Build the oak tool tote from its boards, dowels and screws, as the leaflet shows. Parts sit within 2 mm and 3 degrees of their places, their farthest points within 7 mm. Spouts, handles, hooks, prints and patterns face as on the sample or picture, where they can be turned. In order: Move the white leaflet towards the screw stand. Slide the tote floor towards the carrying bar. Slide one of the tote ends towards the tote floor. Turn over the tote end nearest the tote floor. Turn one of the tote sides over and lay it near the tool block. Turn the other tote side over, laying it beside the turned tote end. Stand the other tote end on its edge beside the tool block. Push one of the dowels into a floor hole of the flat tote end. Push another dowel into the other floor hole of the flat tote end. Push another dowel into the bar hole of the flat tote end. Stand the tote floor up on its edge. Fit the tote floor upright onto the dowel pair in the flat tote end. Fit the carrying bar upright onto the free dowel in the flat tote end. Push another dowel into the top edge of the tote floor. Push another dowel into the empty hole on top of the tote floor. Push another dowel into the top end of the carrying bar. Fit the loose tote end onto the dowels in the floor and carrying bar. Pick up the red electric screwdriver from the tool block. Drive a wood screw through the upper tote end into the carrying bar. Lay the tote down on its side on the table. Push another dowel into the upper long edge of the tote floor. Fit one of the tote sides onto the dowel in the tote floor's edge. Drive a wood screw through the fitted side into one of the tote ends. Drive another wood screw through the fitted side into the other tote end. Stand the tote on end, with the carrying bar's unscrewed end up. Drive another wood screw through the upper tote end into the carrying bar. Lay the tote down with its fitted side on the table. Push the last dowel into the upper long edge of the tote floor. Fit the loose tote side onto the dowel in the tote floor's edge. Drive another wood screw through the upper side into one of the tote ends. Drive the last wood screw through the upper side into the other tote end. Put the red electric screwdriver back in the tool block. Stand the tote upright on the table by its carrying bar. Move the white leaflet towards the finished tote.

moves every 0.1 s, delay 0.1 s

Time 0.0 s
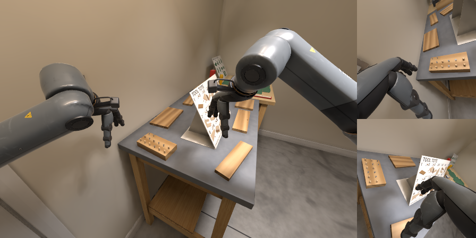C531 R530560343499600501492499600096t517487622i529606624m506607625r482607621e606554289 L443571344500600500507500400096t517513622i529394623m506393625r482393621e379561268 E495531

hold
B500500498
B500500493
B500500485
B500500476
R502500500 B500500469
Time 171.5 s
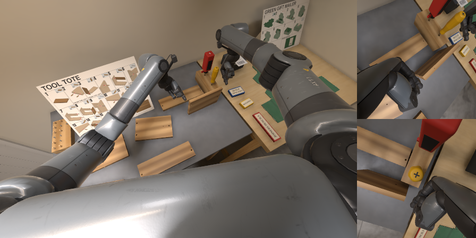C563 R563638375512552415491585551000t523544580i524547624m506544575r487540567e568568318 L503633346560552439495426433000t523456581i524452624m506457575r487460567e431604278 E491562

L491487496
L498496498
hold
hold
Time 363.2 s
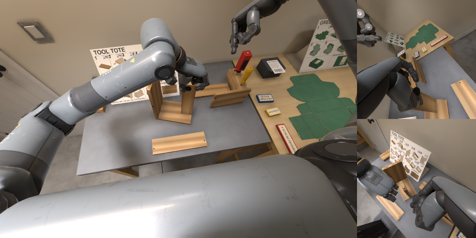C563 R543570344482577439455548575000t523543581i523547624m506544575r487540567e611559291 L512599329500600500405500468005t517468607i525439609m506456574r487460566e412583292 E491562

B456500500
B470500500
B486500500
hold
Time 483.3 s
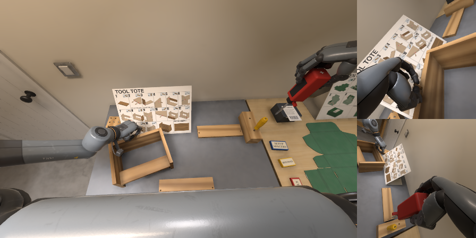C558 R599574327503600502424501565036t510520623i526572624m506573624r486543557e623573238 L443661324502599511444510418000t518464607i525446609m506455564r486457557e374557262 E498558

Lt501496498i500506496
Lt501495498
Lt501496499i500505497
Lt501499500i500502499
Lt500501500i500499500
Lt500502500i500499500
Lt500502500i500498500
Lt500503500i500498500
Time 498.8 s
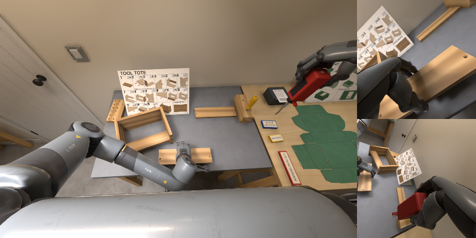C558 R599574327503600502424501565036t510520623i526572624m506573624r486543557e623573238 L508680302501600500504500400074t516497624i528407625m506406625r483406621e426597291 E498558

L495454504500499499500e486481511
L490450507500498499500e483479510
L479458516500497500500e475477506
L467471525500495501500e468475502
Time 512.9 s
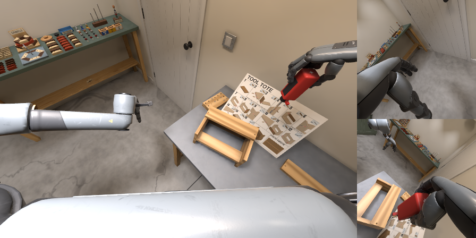C558 R596579333503600502427501569036t509520622i526572624m506573624r486543557e623572240 L445647352500600500533500406096t517511622i529396624m506396625r482396621e385558283 E498558

R480531539500509500500
R480531539501509500500
R481531538501509500500
R480531538501509501500
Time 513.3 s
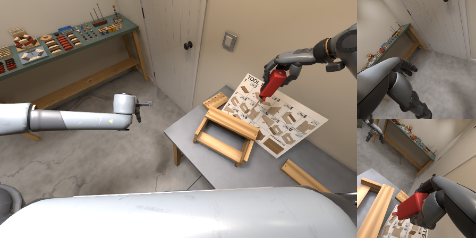C558 R588592350503600500436502577036t510520623i526572624m506573624r486543557e623569248 L445647351500600499533499406096t517511622i529396624m506396625r482396621e385558282 E498558

R480531538501509501500
R479531539501509500500
R479531539501509500500
R479531539501509500500
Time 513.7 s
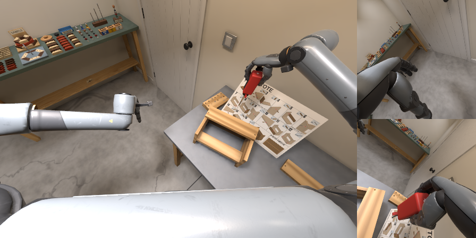C558 R580606366503600500447502585036t510520623i526572624m506573624r486543557e619573261 L445647351500600500533500406096t517511622i529396624m506396625r482396621e385558283 E498558

R480531538501509500500
R480530538501509500500
R479531538501509500500
R479531539502509500500
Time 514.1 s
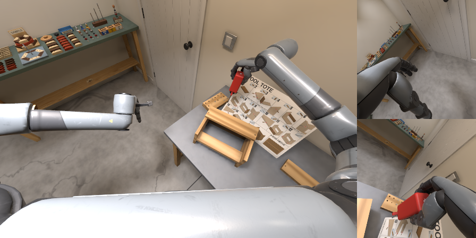C558 R571620383502600499459502591036t510520623i526572624m506573624r486543557e610581275 L445647351500600500533499406096t517511622i529396624m506396625r482396621e385558282 E498558

R479531538501509500500
R480529536501508500500
R483523530501507500500
R488516522501505500500
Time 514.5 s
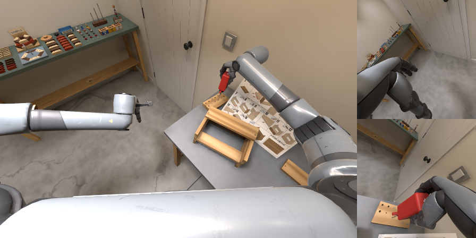C558 R563633398502600499470502595036t510520623i526572624m506573624r486543557e595587288 L445647351500600499533499406096t517511622i529396624m506396625r482396621e385558282 E498558

R494507511
R498501503501501500500
hold
hold
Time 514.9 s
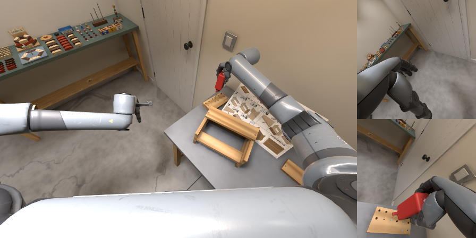C558 R561636403502600499473501596036t510520623i526572624m506573624r486543557e589587293 L445647351500600499533499406096t517511622i529396624m506396625r482396621e386558282 E498558

hold
hold
hold
R499498500
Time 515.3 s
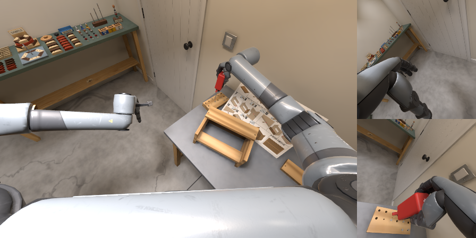C558 R561637403502600500473501596036t510520623i526572624m506573624r486543557e589587292 L445647351500600499533499406096t517511622i529396624m506396625r482396621e385558282 E498558

hold
hold
hold
hold
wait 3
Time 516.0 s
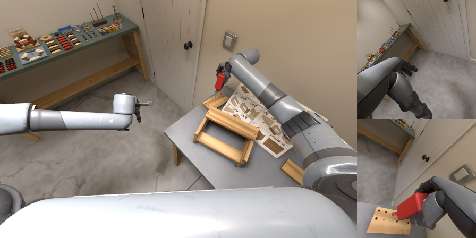C558 R561636403502600500473501596036t510520623i526572624m506573624r486543557e589587293 L445647351500600499533499406096t517511622i529396624m506396625r482396621e385558282 E498558

hold
R504502498
R507506498
R506505498
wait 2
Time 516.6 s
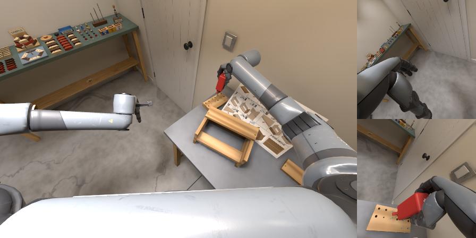C558 R563639403501600499473501596036t510520623i526572624m506573624r486543557e589588292 L445647351500600499533499406096t517511622i529396624m506396625r482396621e385558282 E498558

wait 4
R500498499
hold
hold
hold
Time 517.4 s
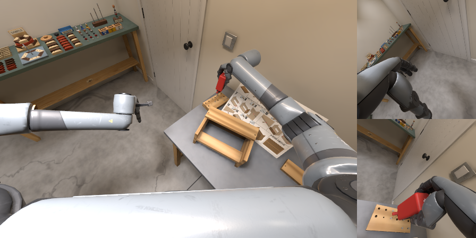C558 R563638402502600500473501596036t510520623i526572624m506573624r486543557e589588292 L445647351500600499533499406096t517511622i529396624m506396625r482396621e385558282 E498558

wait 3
R500502501
R500505502
R499506501
R500505500
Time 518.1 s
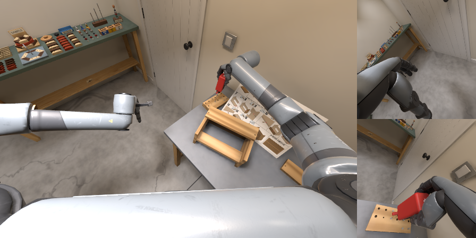C558 R563640403501600500473501596036t510520623i526572624m506573624r486543557e588588292 L445647351500600499533499406096t517511622i529396624m506396625r482396621e385558282 E498558

R500505499
R500506498
R500505499
hold
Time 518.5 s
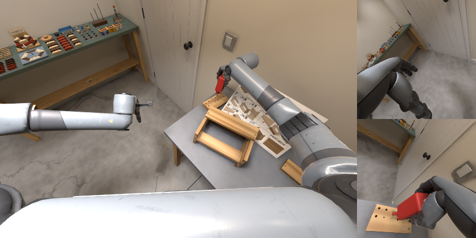C558 R563642403502600500473500596036t510519623i526572624m506573624r486543557e588589293 L445647352500600500533500406096t517511622i529396624m506396625r482396621e386558283 E498558

hold
hold
hold
hold
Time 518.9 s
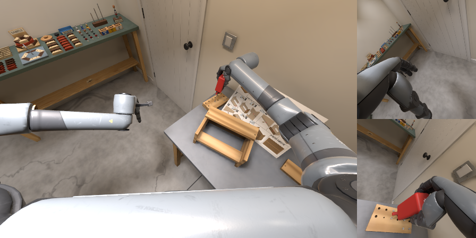C558 R563642404502600500473501596036t510519623i526572624m506573624r486543557e588589293 L446647352500600500533500406096t517511622i529396624m506396625r482396621e386558283 E498558

hold
hold
hold
hold
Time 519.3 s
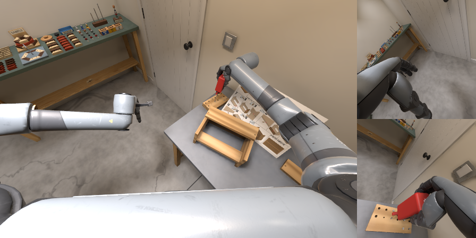C558 R563642404502600500473501596036t510519623i526572624m506573624r486543557e588589293 L446647352500600500533500406096t517511622i529396624m506396625r482396621e386558283 E498558

R500500500
R500496500
R500491500
R500486500
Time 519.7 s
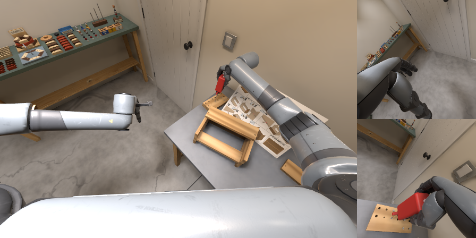C558 R563641403502600499473501596036t510519623i526572624m506573624r486543557e588589292 L445647351500600499533499406096t517511622i529396624m506396625r482396621e385558282 E498558

R500484499
R500483499
R500484499
R500486499
